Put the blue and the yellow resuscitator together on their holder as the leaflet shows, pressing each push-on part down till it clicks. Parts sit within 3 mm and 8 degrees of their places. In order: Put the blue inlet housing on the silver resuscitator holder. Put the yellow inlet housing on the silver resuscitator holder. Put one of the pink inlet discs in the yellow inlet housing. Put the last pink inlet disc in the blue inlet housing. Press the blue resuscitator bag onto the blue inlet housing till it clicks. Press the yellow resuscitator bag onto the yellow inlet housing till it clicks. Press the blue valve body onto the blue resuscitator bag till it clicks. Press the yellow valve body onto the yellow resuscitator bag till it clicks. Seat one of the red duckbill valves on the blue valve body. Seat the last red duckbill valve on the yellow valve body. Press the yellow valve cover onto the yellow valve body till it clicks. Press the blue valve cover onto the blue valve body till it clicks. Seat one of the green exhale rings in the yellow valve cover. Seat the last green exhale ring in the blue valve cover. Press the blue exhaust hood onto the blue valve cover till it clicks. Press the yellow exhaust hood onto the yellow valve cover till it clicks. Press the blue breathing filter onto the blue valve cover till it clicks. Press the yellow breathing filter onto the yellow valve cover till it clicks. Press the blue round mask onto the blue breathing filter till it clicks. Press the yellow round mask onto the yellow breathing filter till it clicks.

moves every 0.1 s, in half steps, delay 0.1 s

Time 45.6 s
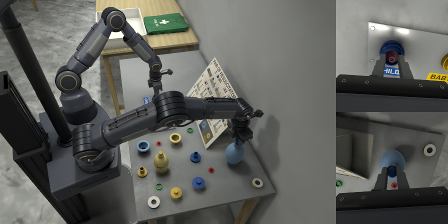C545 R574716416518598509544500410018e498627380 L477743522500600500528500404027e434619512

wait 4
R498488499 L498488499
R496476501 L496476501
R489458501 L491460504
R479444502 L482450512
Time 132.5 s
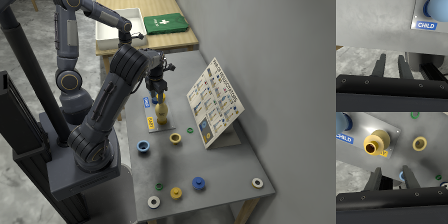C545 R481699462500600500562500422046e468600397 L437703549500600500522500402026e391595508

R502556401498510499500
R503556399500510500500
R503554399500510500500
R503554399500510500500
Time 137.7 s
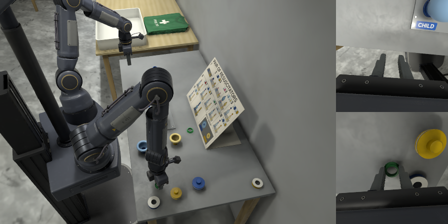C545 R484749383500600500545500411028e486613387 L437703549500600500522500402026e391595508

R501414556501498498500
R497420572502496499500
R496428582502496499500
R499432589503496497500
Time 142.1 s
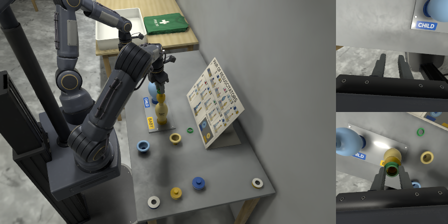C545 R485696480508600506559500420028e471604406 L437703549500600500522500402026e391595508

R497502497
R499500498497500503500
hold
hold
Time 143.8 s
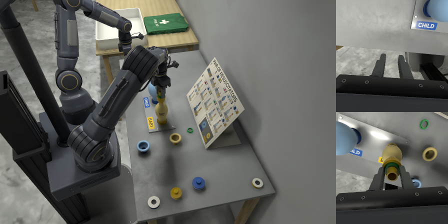C545 R485704480500600500559500419039e474609411 L437703549500600500522500402026e391595508

hold
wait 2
R499486498 L504498486500498500520
R499470496 L510500472
R499452489e496488476 L520500448
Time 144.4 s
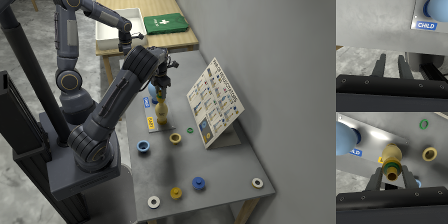C545 R485703480500600499559499419042e474609411 L437703549500600500523500403026e391595508

R498442479500500500526 L530502427
R497446464502502501500 L537504411
R496456447500504500500 L540506399
R494476424500506500500 L540506397
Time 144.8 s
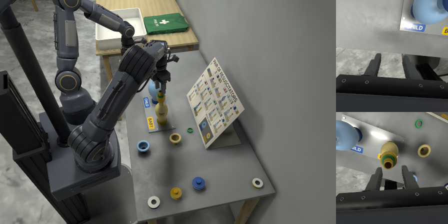C545 R485693476500600500559500419042e472605404 L443704535500600500523500403046e392594505

R494494407500506500500 L540506397
R495512397500508500500 L542506398500498500500
R494526393499508502500 L542506398
R494536393499508502500 L540504397
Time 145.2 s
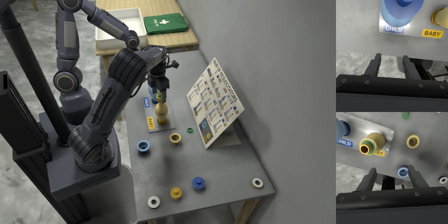C545 R484691458500600500555500417068e468598389 L452705514500600500523500403046e397593500

R495542395500508500500 L540504397e543498462
R496546399500510500500 L542504398
R496550399498510499500 L544504398499498498500
R498554400498510499500 L546504401
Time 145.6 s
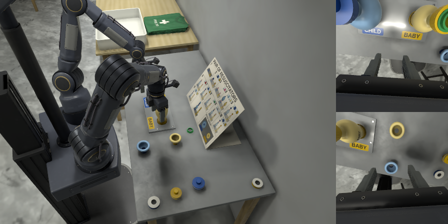C545 R484699437500600501550501413068e463595376 L461707493500600500524501403046e405593493

R497554404500510500500 L545506404500498500500
R499554404500510500500 L550508406500498500500
R499554406500510500500 L558512410
R499554406498510499500 L565520420498498499500
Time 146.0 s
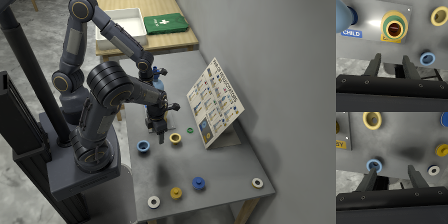C545 R484711416500600500543501410068e460595369 L471708473500600501525501403046e416595483

R497554406498510499500 L570530434
R497556406500510500500 L577540455
R495556405500510500500 L582550473501498498500
R492558407498510499500 L586560490
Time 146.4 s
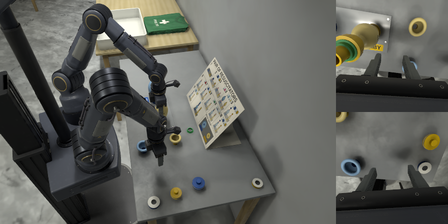C545 R484723397499600500537501407068e462596365 L486714459499600500526500404046e431603474

R490558406499508498500 L584566504
R489560410499508498500e545532485 L581570516
R486558415498506499500e552536491 L577570523499498498500
R485554425500504500500e555538505 L576572525
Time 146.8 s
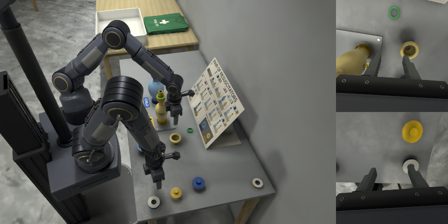C545 R482736377500600500531500405068e469601362 L504727458499600501527501404046e446618471

R490544439500502500500 L572572526
R493530459498502499500 L562564523
R495518474 L551550520
L533532515
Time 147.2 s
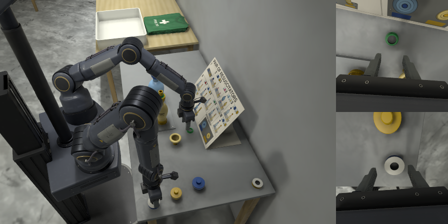C545 R480746364500600501528501404068e479609363 L519743462499600500528500404046e457636472

L520520510
L509508505
hold
hold
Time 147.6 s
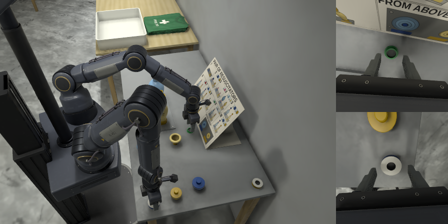C545 R480747363500600500528500404068e481610365 L524748464500600500528500404046e460644473

hold
hold
R496500501
R495500503 L497498503
hold
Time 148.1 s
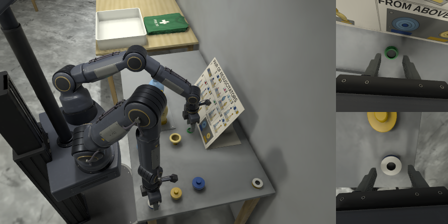C545 R480747363500600500528500404068e481610365 L524748464500600500528500404046e460644473

hold
hold
L498506499
L498514501
L498524501
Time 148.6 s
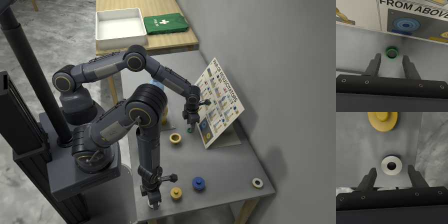C545 R480747363500600500528500404068e482610366 L524748465500600500528500404046e460644473

L498528501
L498522501
L498512501
hold
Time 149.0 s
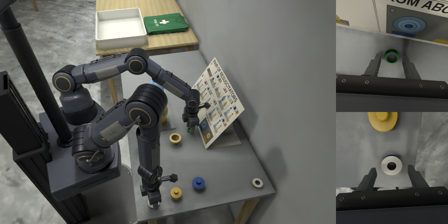C545 R480747363500600500528500404068e482610366 L524753465500600500528500404046e462648473

L498502499
hold
L498500501500500500469
hold
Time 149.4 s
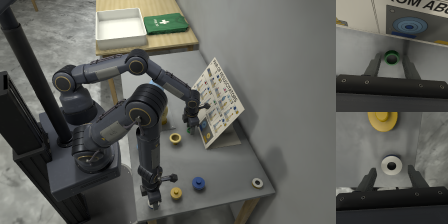C545 R480747363500600500528500404068e482610366 L524754465500600500528500404046e462648472

hold
L498498499
hold
hold
